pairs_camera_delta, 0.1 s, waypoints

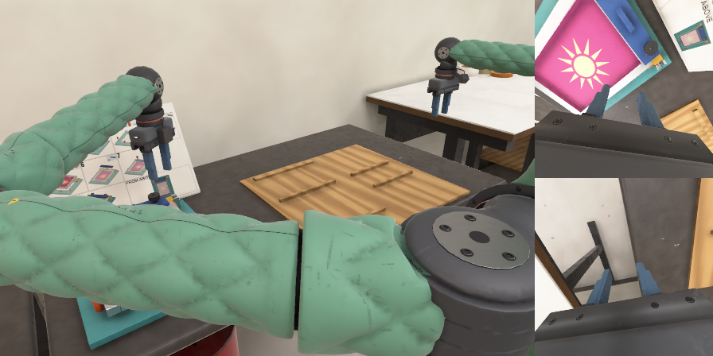R 619 -239 1381, 5 89 44, -85 27 -45, 44. L -267 -20 957, 6 90 44, 36 -43 83, 48. Base. Camera 1322, -5 -89 -45

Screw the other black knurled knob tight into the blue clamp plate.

done
